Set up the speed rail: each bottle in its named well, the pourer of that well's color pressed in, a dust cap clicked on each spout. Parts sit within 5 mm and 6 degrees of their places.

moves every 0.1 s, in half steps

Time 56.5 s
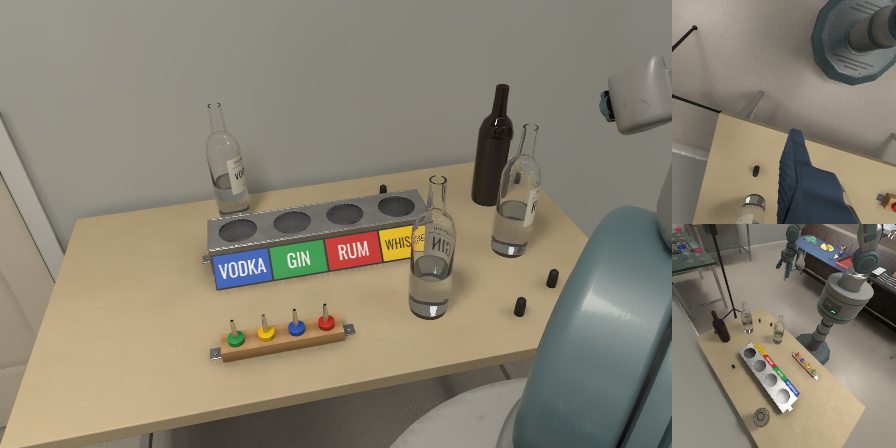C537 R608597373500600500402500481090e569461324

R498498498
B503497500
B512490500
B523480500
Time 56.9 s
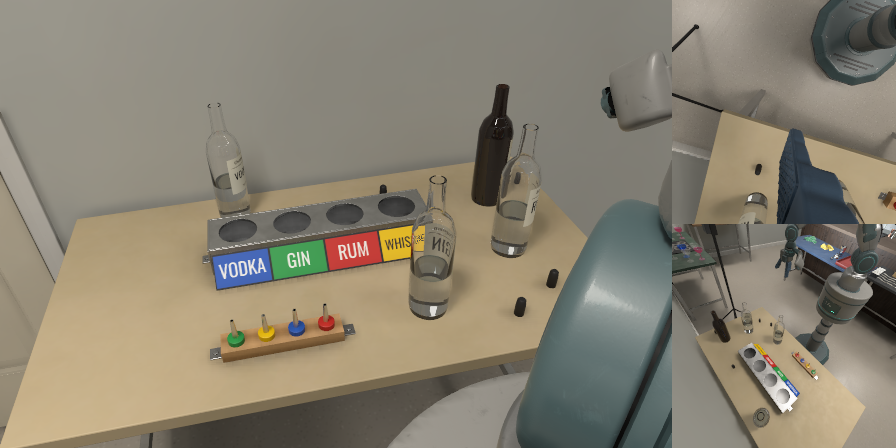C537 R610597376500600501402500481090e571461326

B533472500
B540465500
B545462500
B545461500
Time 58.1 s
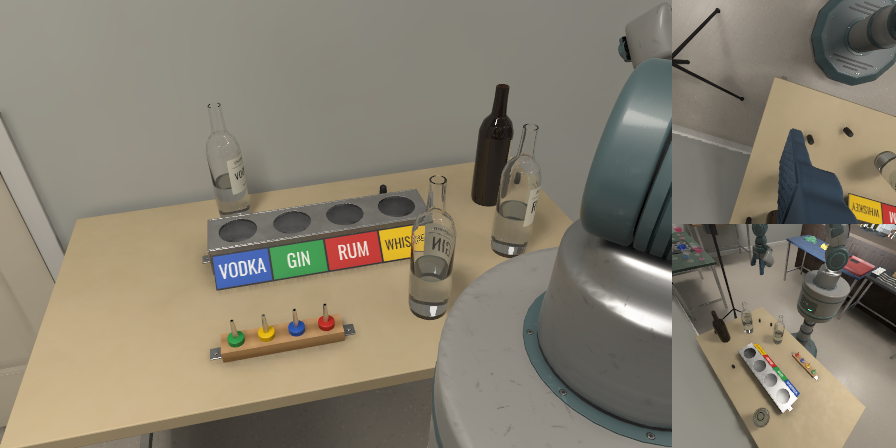C537 R631597413500600500402500481090e592460364

hold
hold
hold
R473494505502500498500
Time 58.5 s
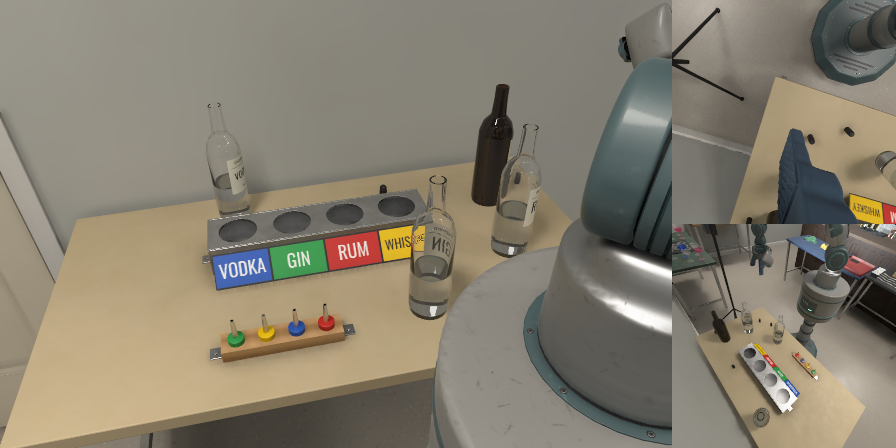C537 R631597414500600500402500481090e592461364

R444492517504502496500
R417494526506502497500
R401498528508500497500
R396500532510500497500
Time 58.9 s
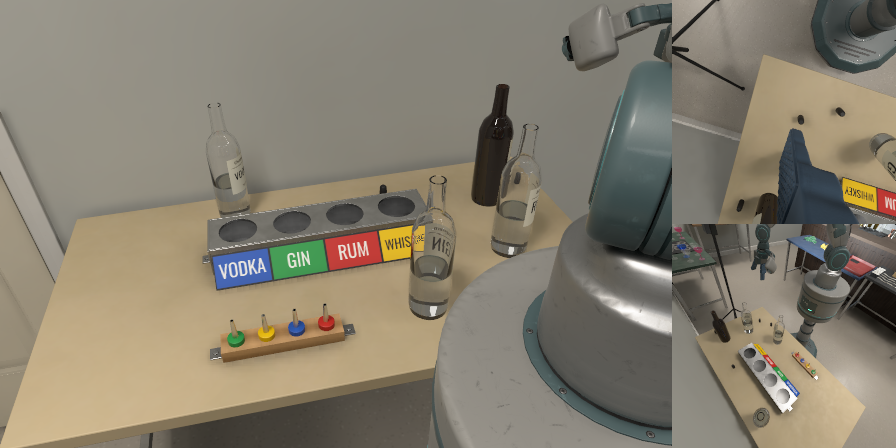C537 R613597420503600505402504482090e583458364

R394500534510500499500
R394502534510500499500
R394502534512498501500
R394502532512498503500
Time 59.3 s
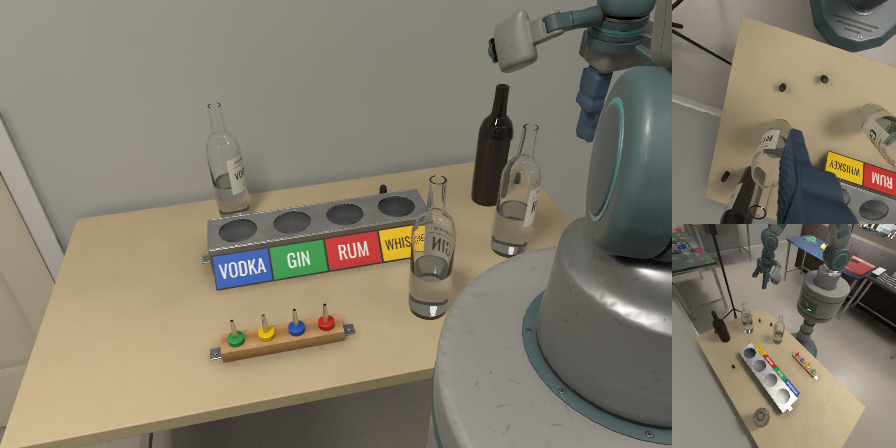C537 R593597427505599511402507482090e573457366

R394502532512500503500
R392504533512500505500
R392504535512498505500
R392504533511500507500
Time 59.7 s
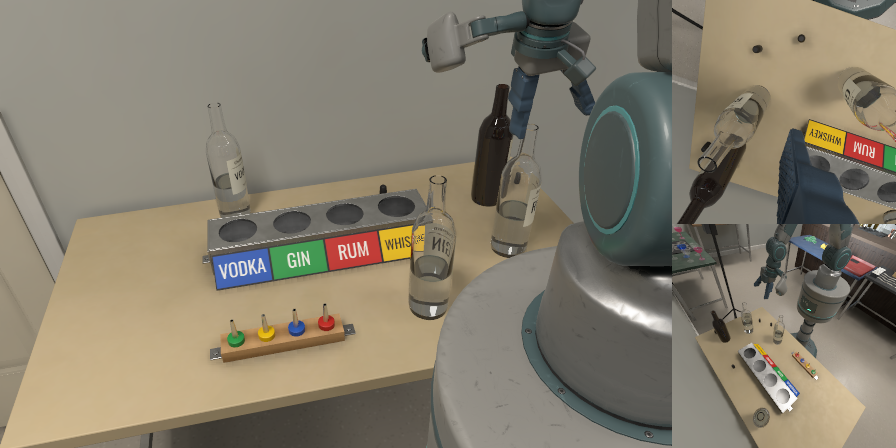C537 R568599436503598520402506482090e563457368

R392504533511500507500
R392504533511500509500
R396504534509502509500
R413502528507502509500
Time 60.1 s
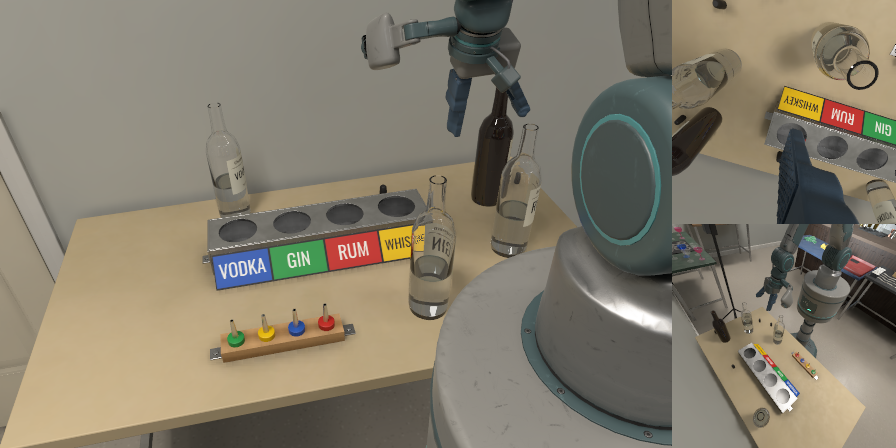C537 R546600443498596526401502484090e554459372

R434500522507502507500
R463500510
hold
hold
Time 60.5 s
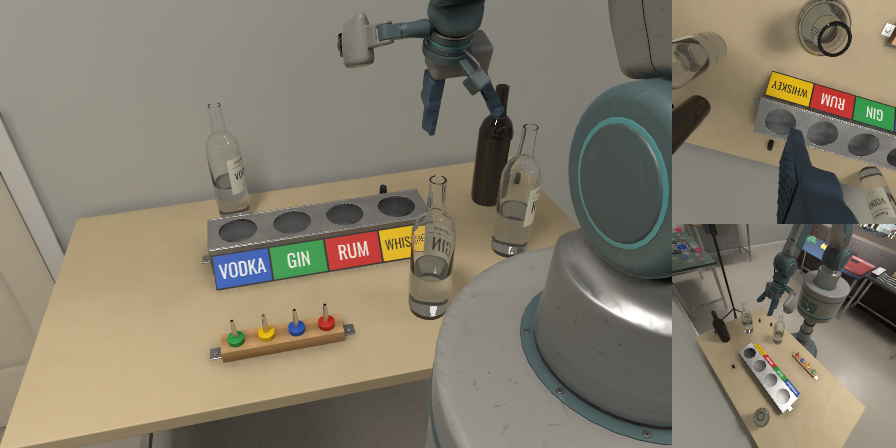C537 R539600445496596529401501485090e550460373

hold
hold
hold
R500496496
hold
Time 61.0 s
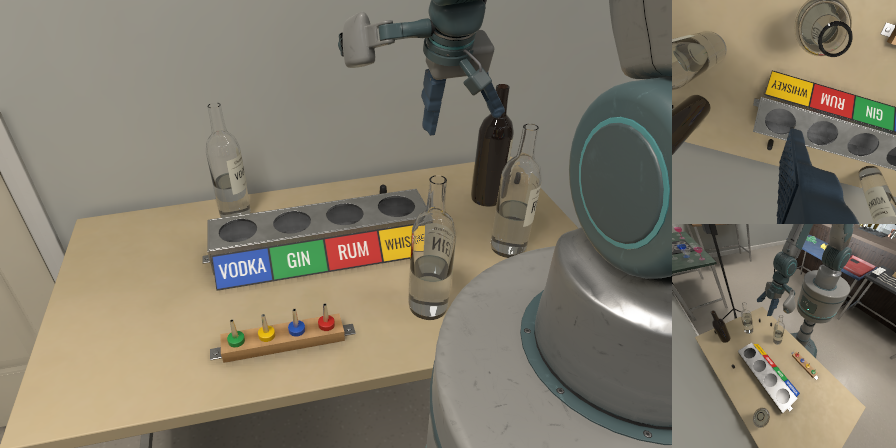C537 R539600445496596529401500484090e551460373

hold
hold
R496494478500500502460
R489494453498500502500
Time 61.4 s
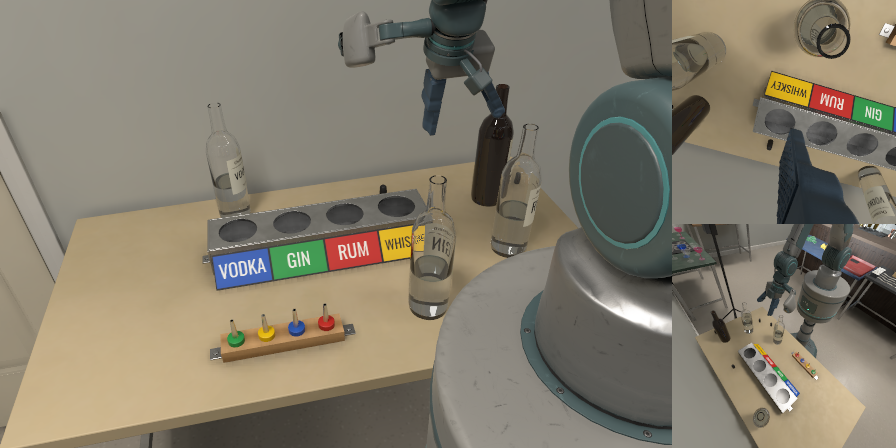C537 R539600444495596529401500484090e551459372

R481496426496500502500
R476502413496500502500
R480504420496500502500
R484504436496500502500
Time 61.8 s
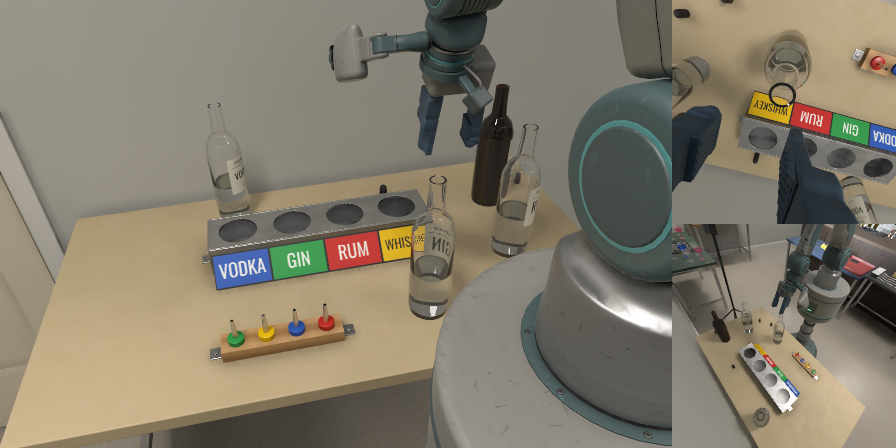C537 R535600428494596526401499485050e549456364

R492502463
hold
hold
hold
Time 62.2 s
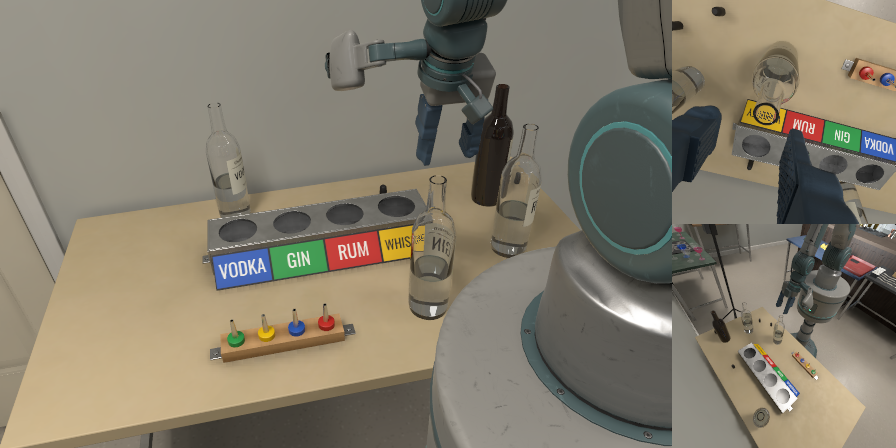C537 R533601423494597525401498485050e549455363

R500518502
R502540504500502502500
R503556506
R503560506500502500500
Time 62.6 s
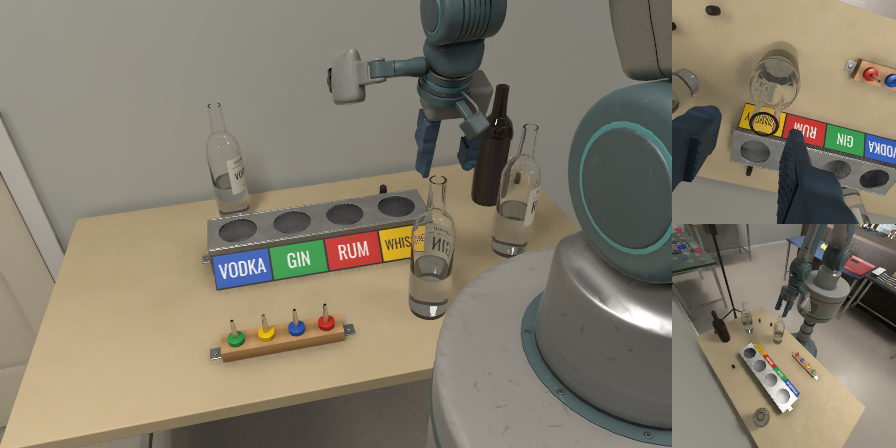C537 R534607424494597525401497486050e547459371

R502558500
R500552498
R500540496
R502530498500500500486
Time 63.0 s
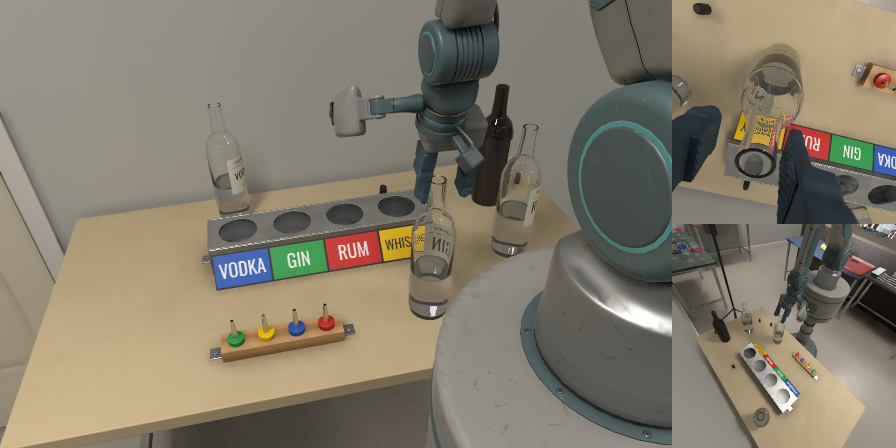C537 R534619425494597525401497486050e544467382

R504516498
R506504499
hold
hold
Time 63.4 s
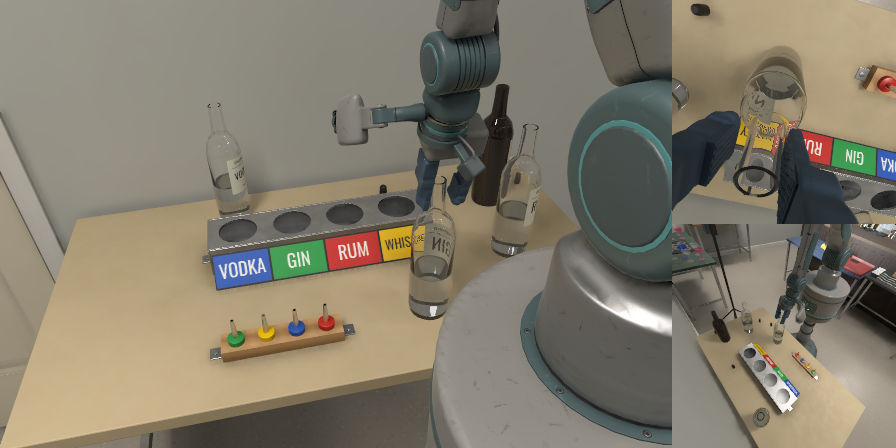C537 R535622425494597525401497486036e544468384

hold
R500498498500500500464
hold
hold
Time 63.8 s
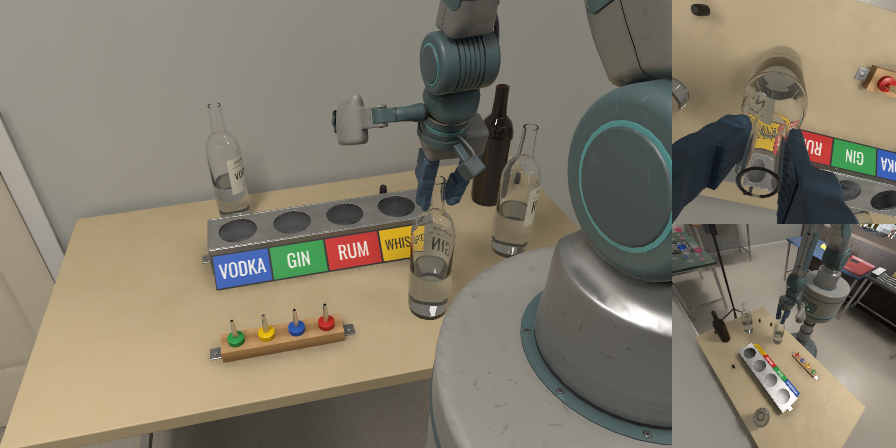C537 R535622425494597525401497486028e544468384

hold
R500498498
hold
hold
